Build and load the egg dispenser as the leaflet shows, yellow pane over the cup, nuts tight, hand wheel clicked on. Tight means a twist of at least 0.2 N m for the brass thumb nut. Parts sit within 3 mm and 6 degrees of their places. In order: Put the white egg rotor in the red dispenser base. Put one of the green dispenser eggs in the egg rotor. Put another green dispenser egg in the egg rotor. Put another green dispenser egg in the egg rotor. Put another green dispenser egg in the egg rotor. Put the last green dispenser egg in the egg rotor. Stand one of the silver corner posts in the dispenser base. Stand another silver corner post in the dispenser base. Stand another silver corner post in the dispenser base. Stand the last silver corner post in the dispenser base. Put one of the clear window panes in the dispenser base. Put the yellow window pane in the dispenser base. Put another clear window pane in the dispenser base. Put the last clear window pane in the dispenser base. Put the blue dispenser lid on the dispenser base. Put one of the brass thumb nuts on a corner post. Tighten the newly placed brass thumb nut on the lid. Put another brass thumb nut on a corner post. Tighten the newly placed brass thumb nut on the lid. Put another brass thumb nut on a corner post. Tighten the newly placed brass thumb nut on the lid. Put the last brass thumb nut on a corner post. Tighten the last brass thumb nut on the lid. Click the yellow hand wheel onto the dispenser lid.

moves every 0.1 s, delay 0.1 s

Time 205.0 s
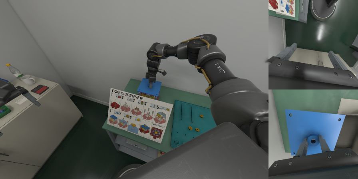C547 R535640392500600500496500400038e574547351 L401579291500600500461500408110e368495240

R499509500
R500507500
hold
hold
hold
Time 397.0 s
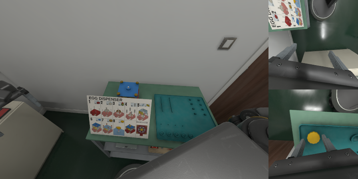C547 R645681304500600500402500482058e652556277 L401580291500600500461500408110e369495240

hold
hold
R501499499500500500460
R500500500500500500460
R500500501500500500460
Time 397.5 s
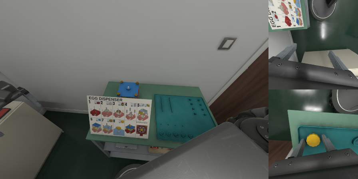C547 R645684304500600500402500481057e651555284 L401581291500600500461500408110e369495240

R500500501500500500460
R500500500500500500490
R500500499500500500490
R500500499500500500490
hold
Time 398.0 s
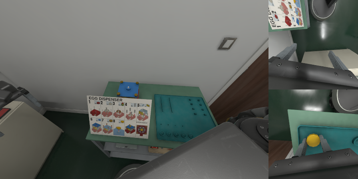C547 R645684304500600500402500481042e651555283 L401581291500600500461500408110e369495240

hold
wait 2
R499494501
R496486502e504492490
R486478507500499500500e503489492
R474474513500498500500e501487498 Le500498501
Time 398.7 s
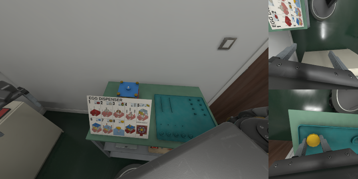C547 R644682304500600500402500481042e652554281 L401581291500600500461500408110e369495240

R462474522500496500500e499493508
R454478526500496500500
R450480529500495500500
R450481529500495500500
R450481529500495500500
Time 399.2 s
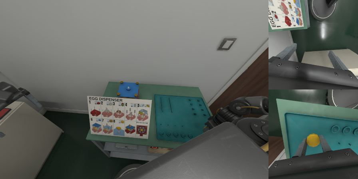C547 R629672313500600500403500476042e651552285 L401581291500600500461500408110e369495240

R449481528499496500500
R449481528499495500500
R450481528500495500500
R450480528500495500500
R450480528500496500500
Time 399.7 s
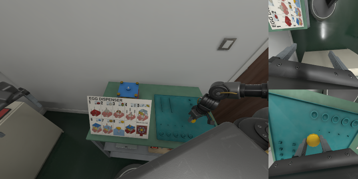C547 R602661329500600500406500467042e644557301 L401581291500600500461500408110e369495240

R449480528500496500500
R450481528500495500500
R450481528500495500500e461497544
R450481528500495500500
R450480529500495500500
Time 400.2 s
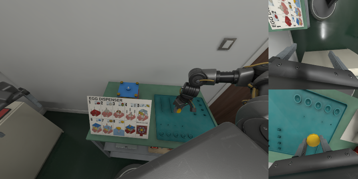C547 R578652343500600500408500460042e629558322 L401581291500600500461500408110e369495240

R449481528500495500500e453486538
R448482529500495500500e450480536
R449484529500495500500e449477532
R448487529500496500500e449484528
R449490529500496500500e447490523
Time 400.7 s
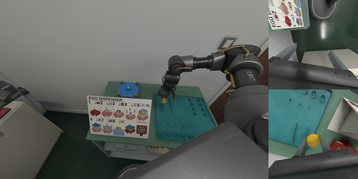C547 R553642357500600500412500452042e606550340 L401581291500600500461500408110e369495240

R447491530501495500500e445491520
R448491530501495500500e445489517
R448489529501495500500
R448490529500496500500
R448493529500496500500
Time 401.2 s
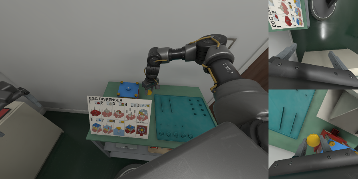C547 R527638372500600500416500446042e579546350 L401582291500600500461500408110e369495240

R447491530501495500500
R447491529501495500500
R448491529501495500500
R452496527500496500500
R459502524501496500500
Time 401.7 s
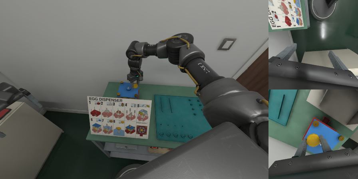C547 R502634386500600499420500439042e547546351 L401582291500600500461500408110e369496240

R474509515
R488512508
R499510502
hold
hold
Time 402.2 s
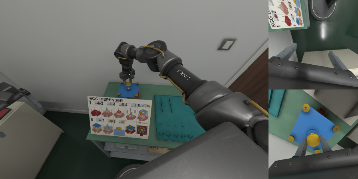C547 R490638393500600500423500437042e527551346 L401582291500600500461500408110e369496241

hold
hold
hold
R500500500
hold
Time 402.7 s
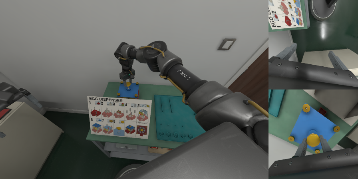C547 R490638393500600500423500437042e527552346 L401582291500600500461500408110e369496241

hold
hold
hold
R500504500 Le502504497
R501509500500501500500
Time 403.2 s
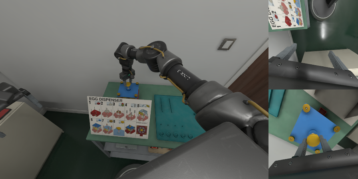C547 R490638393500600500423500437042e526552346 L401582291500600500461500408110e369496241

R502513499
R502512500500502501500
R501512499
R500508500
R500504500
